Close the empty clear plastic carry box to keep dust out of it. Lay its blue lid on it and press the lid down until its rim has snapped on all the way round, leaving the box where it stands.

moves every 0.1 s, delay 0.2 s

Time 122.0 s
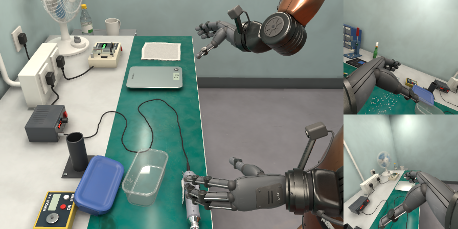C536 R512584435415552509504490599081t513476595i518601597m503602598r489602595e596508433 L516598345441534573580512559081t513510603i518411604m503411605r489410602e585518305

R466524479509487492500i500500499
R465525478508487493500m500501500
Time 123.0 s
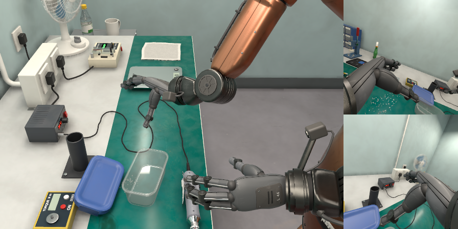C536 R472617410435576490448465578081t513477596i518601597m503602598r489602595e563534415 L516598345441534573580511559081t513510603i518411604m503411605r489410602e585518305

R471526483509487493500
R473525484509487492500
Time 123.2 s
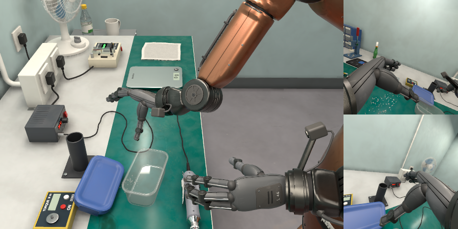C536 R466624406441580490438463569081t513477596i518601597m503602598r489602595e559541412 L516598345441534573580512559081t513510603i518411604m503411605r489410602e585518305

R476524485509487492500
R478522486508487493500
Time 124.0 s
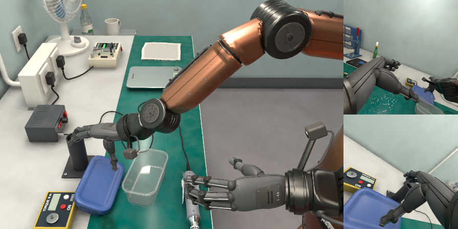C536 R450642396463592493412467533081t513477596i518601597m503602598r489602595e551562405 L516598345441534573580511559081t513510603i518411604m503411605r489410602e585518305

hold
R500499500500500500500
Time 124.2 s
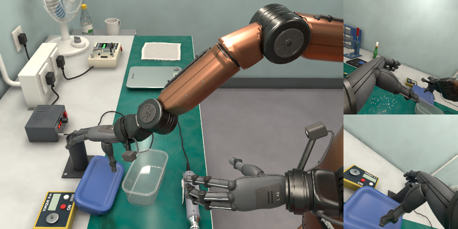C536 R450642396464593494411468531081t513477596i518601597m503602598r489602595e551563405 L516598345441534573580511559081t513510603i518411604m503411605r489410602e585518305

hold
hold
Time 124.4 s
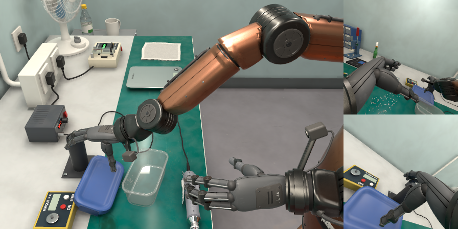C536 R450642396464593493410467530081t513477596i518601597m503602598r489602595e551563405 L516598345441534573580512559081t513510603i518411604m503411605r489410602e585518305

R501501500
R502504500
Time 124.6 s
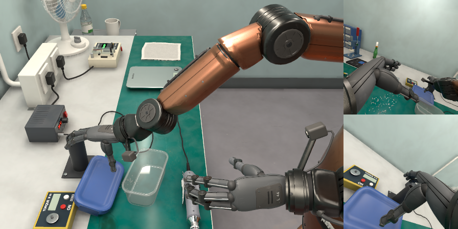C536 R449642396464593494410467530081t513477596i518601597m503602598r489602595e551563405 L516598345441534573580511559081t513510603i518411604m503411605r489410602e585518305

R503508500
R504515500499500499500
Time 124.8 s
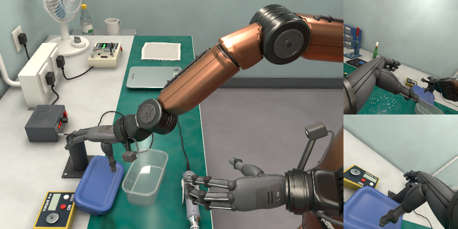C536 R450643396464593494410467530081t513477596i518601597m503602598r489602595e551563405 L516598345441534573580512559081t513510603i518411604m503411605r489410602e585518305

R504523501498500499500
R503528501498500499500
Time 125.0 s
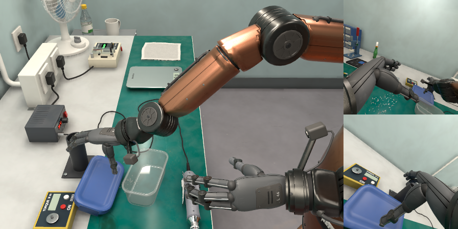C536 R451646396465593493410468530081t513477596i518601597m503602598r489602595e551565405 L516598345441534573580512559081t513510603i518411604m503411605r489410602e585518305

R502529500498500499500
R501525500
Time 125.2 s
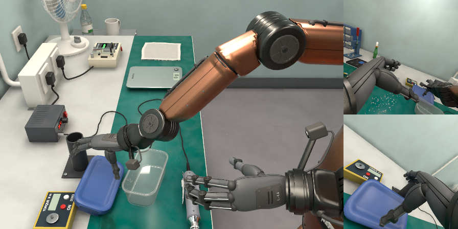C536 R451651396465593492410469531081t513477596i518601597m503602598r489602595e550567406 L516598345441534573580511559081t513510603i518411604m503411605r489410602e585518305

R501520500
R501517500
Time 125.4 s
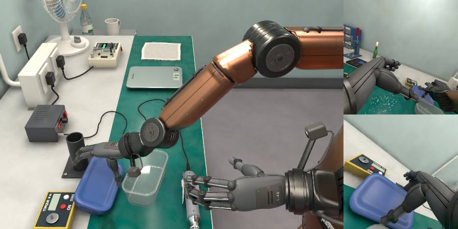C536 R452657396466594491410470531081t513477596i518601597m503602598r489602595e549572406 L516598345441534573580511559081t513510603i518411604m503411605r489410602e585518305

R500514499
R499510500
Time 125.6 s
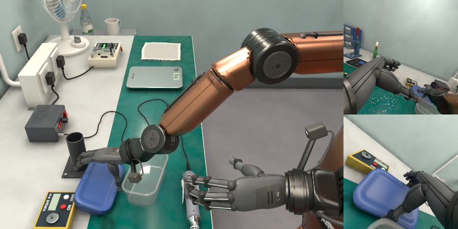C536 R452662396466594491410470531081t513477596i518601597m503602598r489602595e549578407 L516598345441534573580512559081t513510603i518411604m503411605r489410602e585518305

R500507501
hold
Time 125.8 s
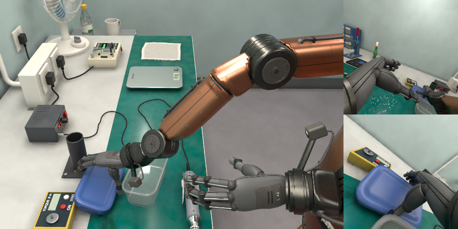C536 R452665395466594491410470531081t513477596i518601597m503602598r489602595e549579406 L516598345441534573580511559081t513510603i518411604m503411605r489410602e585518305

hold
hold
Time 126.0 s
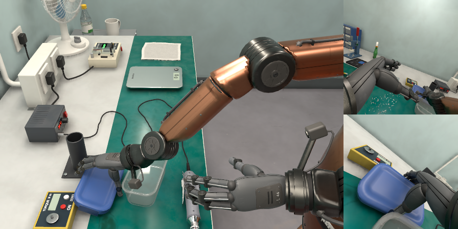C536 R452666396466594491410470531081t513477596i518601597m503602598r489602595e549581406 L516598345441534573580511559081t513510603i518411604m503411605r489410602e585518305

Rt500505503i500495503m500495503r500495503
R500500500t500504502i500498501m500498501
Rt500501501i500496503m500496502
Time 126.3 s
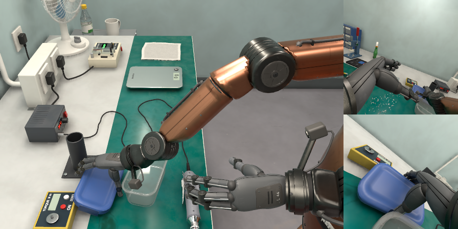C536 R452666396466594491410470531081t513477596i518601597m503602598r489602595e549581406 L516598345441534573580511559081t513510603i518411604m503411605r489410602e585518305

R500500500t500502501i500499500m500499500
Rt500505502i500497501m500497501
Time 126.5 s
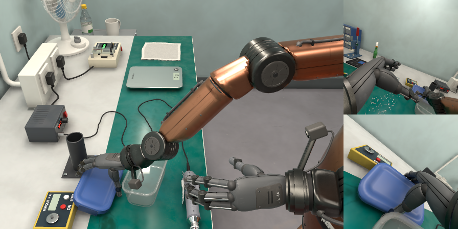C536 R452666396466594491410470531081t513479598i518599598m503599600r489599597e549581406 L516598345441534573580512559081t513510603i518411604m503411605r489410602e585518305

Rt500510504i500495502m500497501r500497501
Rt500512504i500495502m500497501
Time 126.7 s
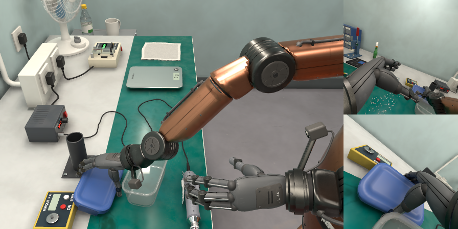C536 R452666396466594491410470531081t513479598i518597599m503597600r490598598e549581406 L516598345441534573580512559081t513510603i518411604m503411605r489410602e585518305

Rt500511504i500495502m500496501
Rt500511504
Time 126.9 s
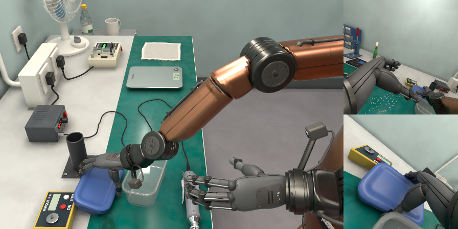C536 R452665396466594491410471531081t513482599i518594600m503595601r489598598e549581406 L516598345441534573580512559081t513510603i518411604m503411605r489410602e585518305

Ri500496502m500497501
Rt499511504i500496502
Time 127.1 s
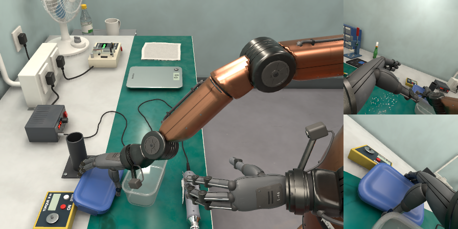C536 R452665396466594490410471531081t513483599i518593601m503595601r489597598e549581406 L516598345441534573580512559081t513510603i518411604m503411605r489410602e585518305

Ri500495502m500497501
Rt499512503i500494502m500496501
hold
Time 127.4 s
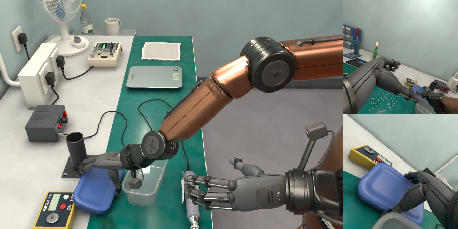C536 R452665396466594490410471531081t513483600i518594601m503594602r489597598e549581406 L516598345441534573580512559081t513510603i518411604m503411605r489410602e585518305

Rr500498501
hold
R499499500
R498495501
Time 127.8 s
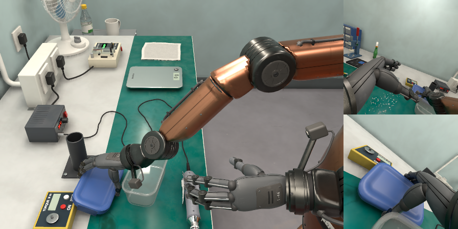C536 R452665396466594490410471531081t513485600i518593601m503594602r489597598e549581406 L516598345441534573580512559081t513510603i518411604m503411605r489410602e585518305

R497487501500500498500t499509503i499494503m500495502r501497501
R496477502500501495500e500485499 L501499500
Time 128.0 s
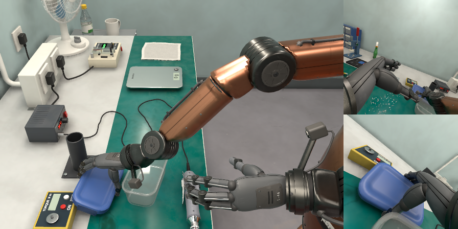C536 R452665396466594490410471531081t513485600i518593601m503594602r489598598e549581406 L516598345441534573580512559081t513510603i518411604m503411605r489410602e585518305

R498470502499502492500e499479506
R503467502499503489500e500474515
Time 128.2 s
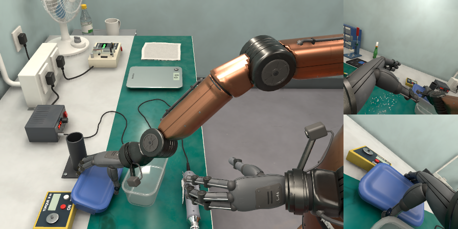C536 R451663396468594490409472531081t513485600i518594601m503595602r489598598e549579406 L516598345441534573580511559081t513510603i518411604m503411605r489410602e585518305

R508466503500503488500t502511503i499495501m501497500r499498501
R523470504500502485500
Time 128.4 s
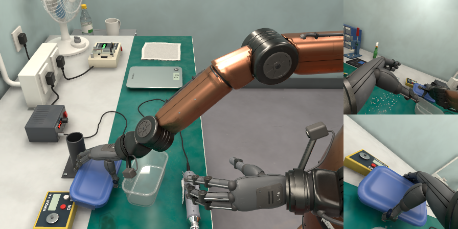C536 R451655396474596490408479533081t512484600i518593602m503594603r490597598e549571409 L516598345441534573580511559081t513510603i518411604m503411605r489410602e585518305

R537473503499502482500
R544483503499502483500t498508502i500494502m501496501r500497501
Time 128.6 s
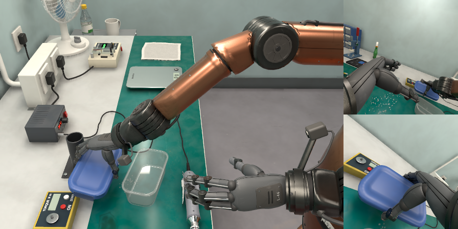C536 R452650397481598491407485535081t513484600i518593602m503594603r490597598e549568411 L516598345441534573580511559081t513510603i518411604m503411605r489410602e585518305

R545495504500502485500
R539504504500502487500
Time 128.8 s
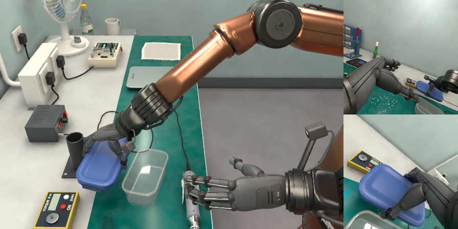C536 R460644398493599490407497537081t515486601i517594601m503594602r489597598e551559417 L516598345441534573580511559081t513510603i518411604m503411605r489410602e585518305

R531509503500502490500
R520509502500501494500
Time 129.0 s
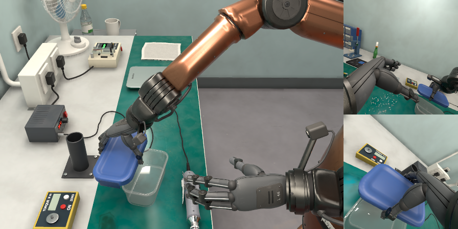C536 R470642398504599490408508538081t514486601i518594601m503595602r489597598e553553420 L516598345441534573580512559081t513510603i518411604m503411605r489410602e585518305

R512506502
R506504501t497508502
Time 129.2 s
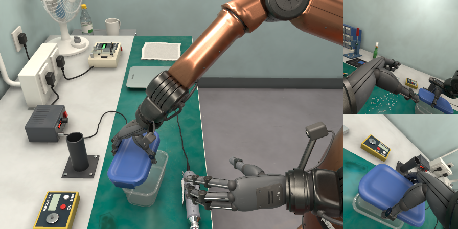C536 R477644399512599490409515539081t514486601i518594601m503595602r489597598e554550422 L516598345441534573580512559081t513510603i518411604m503411605r489410602e585518305

hold
R500500500
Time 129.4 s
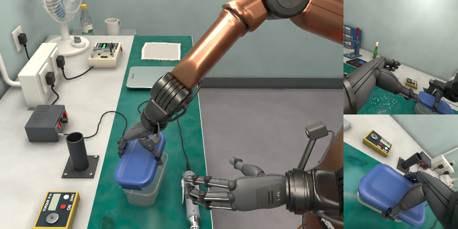C536 R481646399514599490410517539081t514486601i518594601m503595602r489597598e554549422 L516598345441534573580511559081t513510603i518411604m503411605r489410602e585518305

hold
R500500500
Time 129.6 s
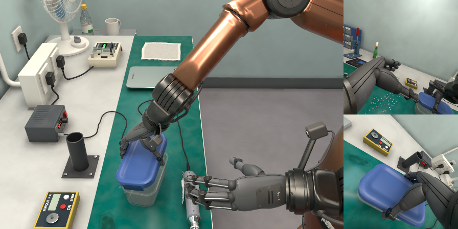C536 R481646399514599490410517539081t514486601i518594601m503595602r489597598e554549422 L516598345441534573580511559081t513510603i518411604m503411605r489410602e585518305

R500507500497500504500
R500515500494499507500t497507502i500493503r500496502e501499493
R501515500495499505500e500501492
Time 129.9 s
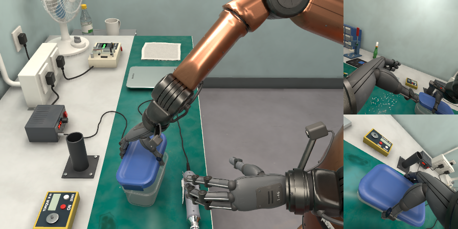C536 R481646399514599490410517539081t514486601i518594601m503595602r489597598e554549422 L516598345441534573580512559081t513510603i518411604m503411605r489410602e585518305

R501511499e499503494
R501507500e498504498
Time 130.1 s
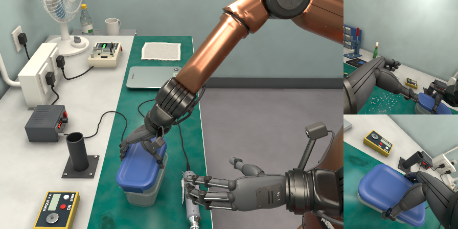C536 R481650399508598485408513538081t513485600i518593601m503594603r490597598e554550420 L516598345441534573580512559081t513510603i518411604m503411605r489410602e585518305

R502503500
R504501501500500501500
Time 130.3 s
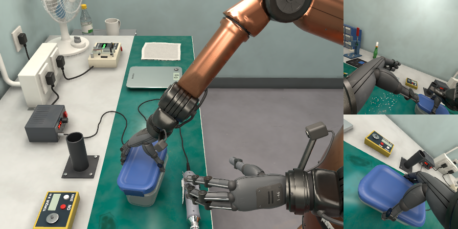C536 R481652399508598484408513538081t512485600i518593602m503594603r490597598e554551420 L516598345441534573580512559081t513510603i518411604m503411605r489410602e585518305

R505501501500500502500
R503502502500500505500e502495488
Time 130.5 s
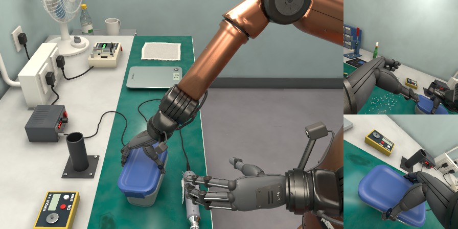C536 R481653399508598484408513538081t512484600i518593602m503594603r490597598e554551420 L516598345441534573580511559081t513510603i518411604m503411605r489410602e585518305

R502504502499500507500e503495483
R503506502498500508500t499508503i499494502r500495502
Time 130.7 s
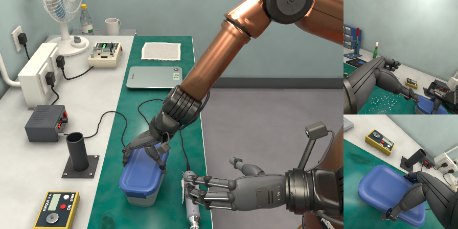C536 R482653399506598484408512538081t512484600i518593602m503594603r490597598e554549418 L516598345441534573580512559081t513510603i518411604m503411605r489410602e585518305

R503506501498500508500e500501494
R502504499498500505500e499502498
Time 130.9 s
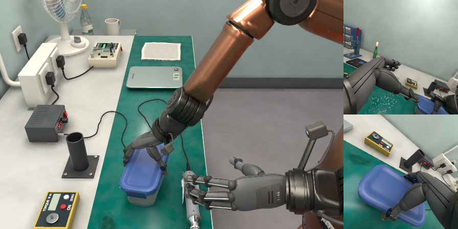C536 R482654400501599483408507538081t512484600i518593602m503594603r490597598e555548415 L516598345441534573580511559081t513510603i518411604m503411605r489410602e585518305

R500503499t500508502i500496501m501498500r500497501e499502499
Rt500503501i500499500m500499500r500499500e500501499
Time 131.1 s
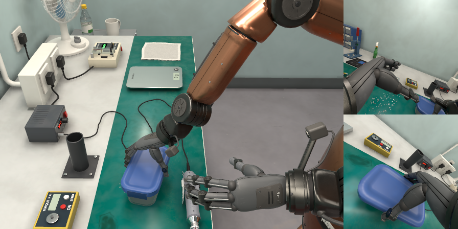C536 R483656400495598482407503537081t512483600i517593602m503593603r490596599e555548413 L516598345441534573580511559081t513510603i518411604m503411605r489410602e585518305

Rt500499499i500501499m500501499r500501499
Rt497496498i500503498m500503498r500503498
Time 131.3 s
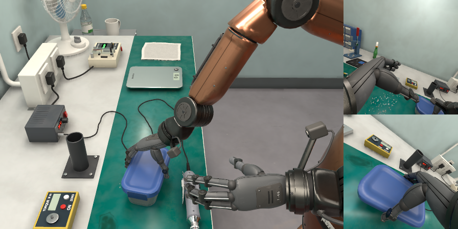C536 R483656400494598481407502537081t512483600i517592602m503593603r489596599e554549413 L516598345441534573580512559081t513510603i518411604m503411605r489410602e585518305

Rt500495497i500505497m500505497r500504497
Rt502496498r500504497
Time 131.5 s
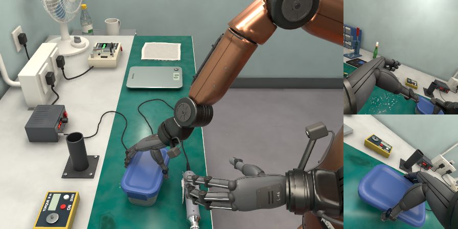C536 R483656400494598481407502537081t513483600i517594601m503594602r489597598e554549413 L516598345441534573580512559081t513510603i518411604m503411605r489410602e585518305

Rt498498498m500503498r500501499
Rt500500499i500502499m500502499
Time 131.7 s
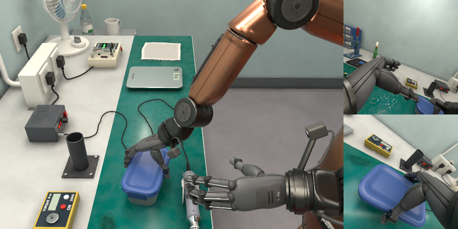C536 R483657400494598481407502537081t512480598i517596599m503597601r489599596e554549413 L516598345441534573580511559081t513510603i518411604m503411605r489410602e585518305

R500499500r500500501
R500495500t501500500
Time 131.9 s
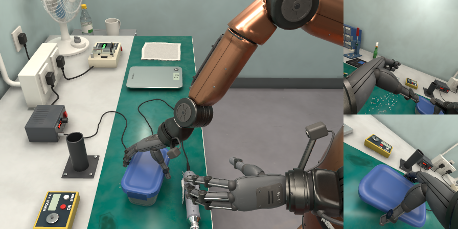C536 R483657400494598481407502537081t513478597i517598598m503599599r489601595e554549413 L516598345441534573580512559081t513510603i518411604m503411605r489410602e585518305

R501490500
R501484499
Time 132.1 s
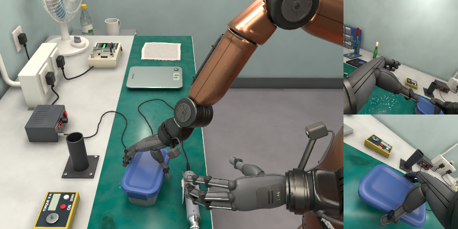C536 R483656400494598481407502537081t512478597i517599598m503600599r489600595e554549413 L516598345441534573580512559081t513510603i518411604m503411605r489410602e585518305

R501479499t500502502i500497503m500496503r500495503
R500484500t500512507i500490507m500488507r500488506
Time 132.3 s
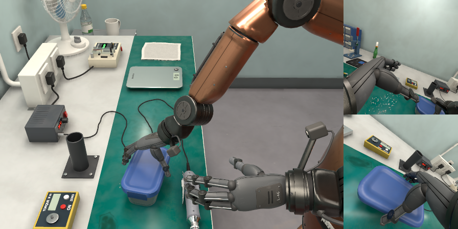C536 R483654400494598481407502537081t513478597i517600598m503600599r489601596e555547412 L516598345441534573580511559081t513510603i518411604m503411605r489410602e585518305

R500493500501501500500i500488507m500488506r500488506
R499498500502501500500t500509504i500485505m500487503r500489503
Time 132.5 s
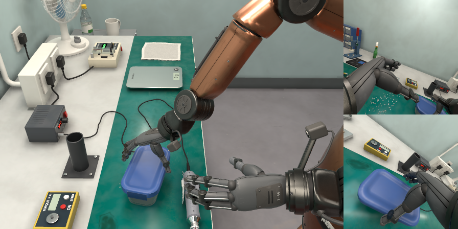C536 R483650400494598481407502537081t512478597i517599598m503600600r489600597e557544410 L516598345441534573580512559081t513510603i518411604m503411605r489410602e585518305

R499500499503501500500t500514502i500487502m500488500r500492501
R500500499503501501500t500505502i500496501m500499500
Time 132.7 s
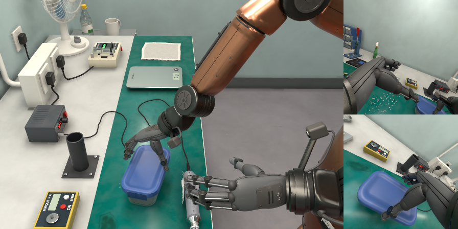C536 R483648400494598481408501538081t512487602i517592603m503591605r489591601e558543409 L516598345441534573580512559081t513510603i518411604m503411605r489410602e585518305

R500500498503501501500t500504501i500502499m500502500r500497500
R499501500503501500500t500499500i500499499m500496500r500495500
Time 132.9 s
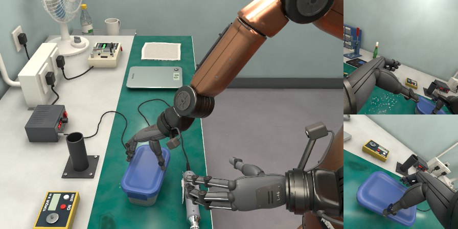C536 R483648399493599484408500539073t512495604i517580606m503582605r489584602e558543405 L516598345441534573580511559081t513510603i518411604m503411605r489410602e585518305

R499501499502501500500t500504500m500495500
Ri500497500m500495500
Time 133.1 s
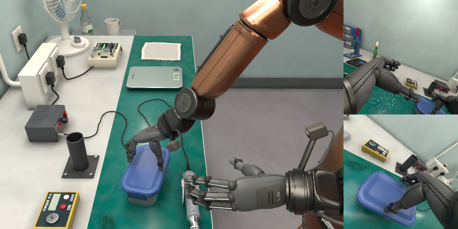C536 R482649399493599486408499540075t512496605i517583606m503584605r489582602e559544402 L516598345441534573580512559081t513510603i518411604m503411605r489410602e585518305

Rt500504500i500499500
Rt500503500i500497500m500498500
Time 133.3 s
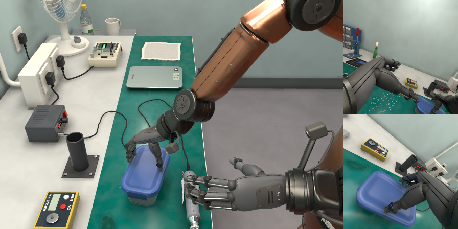C536 R482649399493599488408498540069t513498605i517579605m503580605r489579602e559544401 L516598345441534573580511559081t513510603i518411604m503411605r489410602e585518305

Rt500501500i500499500m500499500
R500500500t500504500i500498500m500498500
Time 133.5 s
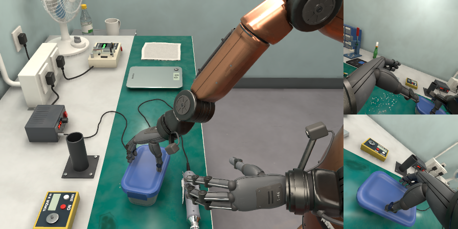C536 R482649399493599488408498540064t513501605i517577605m503578605r489579602e559544401 L516598345441534573580512559081t513510603i518411604m503411605r489410602e585518305

R500502500t500499500i500501500m500501500
R500504500t500499500m500501500
R500505500
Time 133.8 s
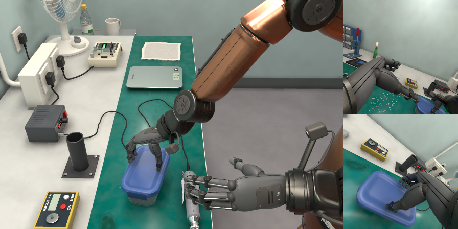C536 R482649399493599488408498540063t513501605i517577605m503577605r489579602e559544401 L516598345441534573580511559081t513510603i518411604m503411605r489410602e585518305

R501505500
R501506500
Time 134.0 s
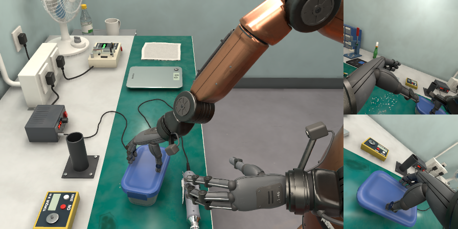C536 R482650399493599488408498540065t512501605i517578605m503578605r489579602e558545402 L516598345441534573580511559081t513510603i518411604m503411605r489410602e585518305

R500507500
R500509500
